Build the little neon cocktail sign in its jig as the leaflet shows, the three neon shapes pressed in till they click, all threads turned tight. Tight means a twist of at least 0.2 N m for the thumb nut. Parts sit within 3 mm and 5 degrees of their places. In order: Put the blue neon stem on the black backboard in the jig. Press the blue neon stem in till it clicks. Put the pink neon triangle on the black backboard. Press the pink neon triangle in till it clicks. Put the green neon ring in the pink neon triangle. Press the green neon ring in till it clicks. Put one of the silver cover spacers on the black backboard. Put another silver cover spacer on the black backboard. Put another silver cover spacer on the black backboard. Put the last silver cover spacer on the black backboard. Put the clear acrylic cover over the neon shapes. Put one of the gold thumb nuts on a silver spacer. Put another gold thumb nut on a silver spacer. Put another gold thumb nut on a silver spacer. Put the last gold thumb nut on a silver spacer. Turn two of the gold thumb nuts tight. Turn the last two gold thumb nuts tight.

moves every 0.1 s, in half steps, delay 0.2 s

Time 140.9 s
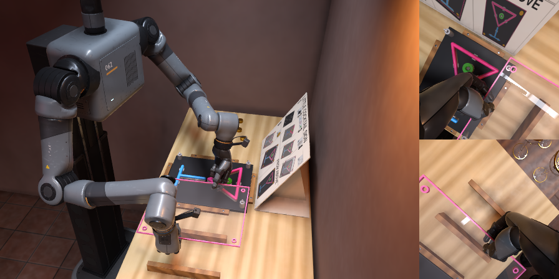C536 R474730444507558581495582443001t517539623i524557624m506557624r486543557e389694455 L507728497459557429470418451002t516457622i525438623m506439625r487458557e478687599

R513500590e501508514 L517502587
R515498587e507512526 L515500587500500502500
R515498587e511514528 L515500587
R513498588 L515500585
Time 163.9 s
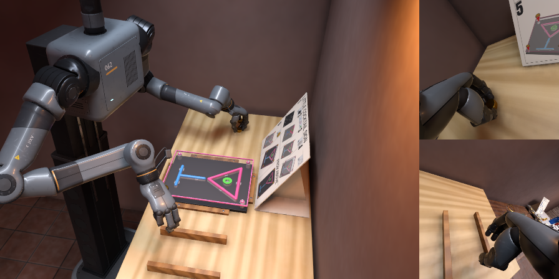C536 R468716443500600501556500417038t517519623i526574624m506574625r487540566e370667428 L535747610500600500417500444018t517470623i525435624m506437625r487460563e427692620

L498424488500504500500r500500497e504494512
L499438464500512500500e508498508
L497456434500520500500e512500502
L496478408500528500500m500506497r500499498e516504495
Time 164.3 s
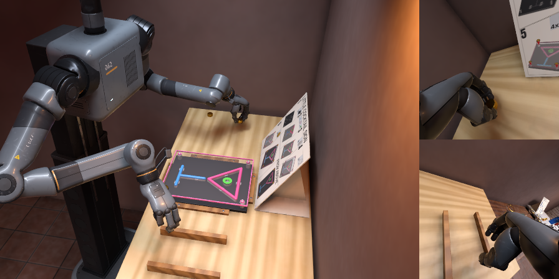C536 R468716443500600500556500417038t517519623i526574624m506574625r487540566e370667428 L535732608500600500416500446018t517470623i525435624m506437625r487460560e427690622

L496494394500534500500e518506491
L496502388500536500500e524508489
L496502386498536500500r500499499e528508487
L494504388498536500500e531510483
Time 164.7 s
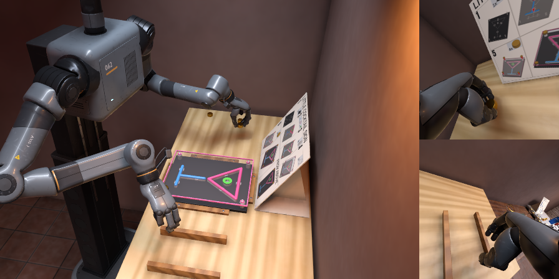C536 R468716443500600500556500417038t517519623i526574624m506574625r487540566e370667428 L534728588500600501406501466018t517470624i525435624m506437624r487459558e430691622

L494504388498536500500e535510481
L494502386498534500500e539510476
L496500386498534500500
L496502388500536500500
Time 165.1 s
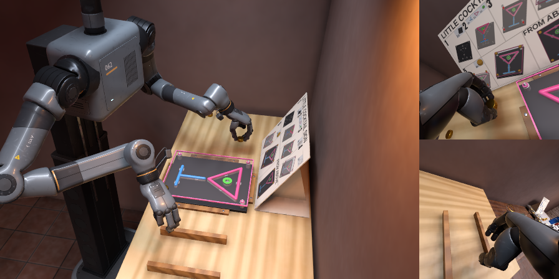C536 R468716443500600500556500417038t517519623i526574624m506574625r487540566e370667428 L533729564500600500400500491018t517470624i525435624m506437624r487458557e437693618

L494502388500536500500
L494502388498536500500
L496502386498534500500
L496502388498534500500
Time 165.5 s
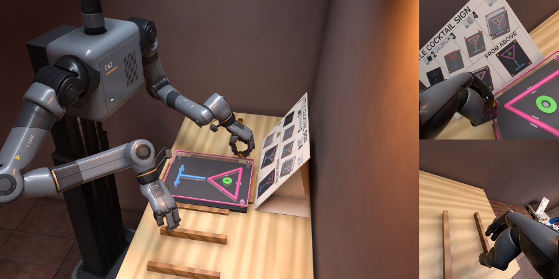C536 R468716443500600500556500417038t517519623i526574624m506574625r487540566e370667428 L531729539500600501402500518018t517470624i525435624m506437624r487458557e447695611

L496500388498534500500
L494502388498536500500e554494450
L494502388498536500500
L496502394498532500500
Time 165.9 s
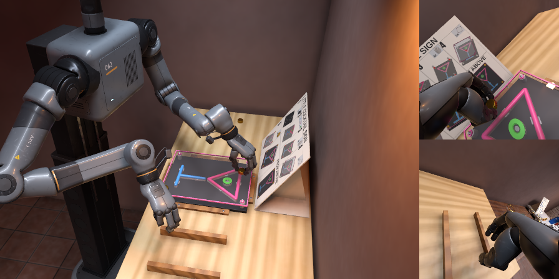C536 R468716443500600500556500417038t517519623i526574624m506574625r487540566e370667428 L530730515500600500409500542018t517470624i525435624m506437624r487458557e457696600

L496504404498530500500
L497512428500522500500
L498518454500514500500
L497514478
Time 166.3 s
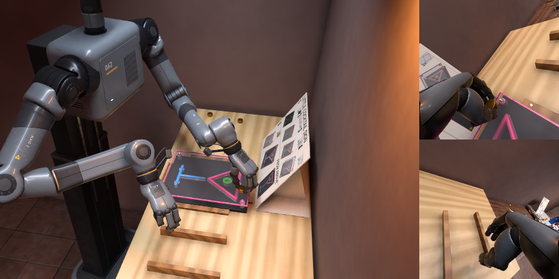C536 R468716442500600500556500417038t517519623i526574624m506574625r487540566e370667428 L530731493500600501422500562018t517470624i525435624m506437624r487458557e467694588

L500504496498502500500
L500500502
L500500502498500500500
hold
